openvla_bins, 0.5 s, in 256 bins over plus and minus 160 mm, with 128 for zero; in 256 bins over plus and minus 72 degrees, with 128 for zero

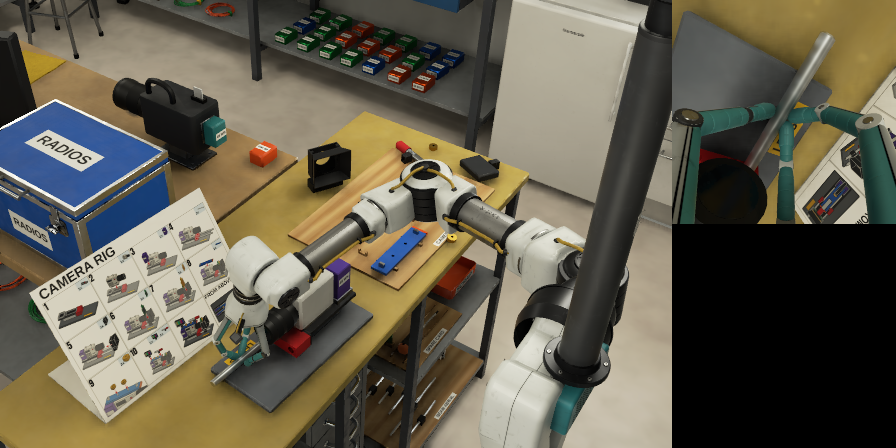R -193 270 1629, -15 69 71, -75 -54 37, 11, tips 0 -16 199, 7 7 197, -6 7 197. Base. Camera 1300, 1 -77 -64

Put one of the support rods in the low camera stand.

134 123 134 132 130 126 0 128 128 128 128 128 128 128 128 128 128 128 128
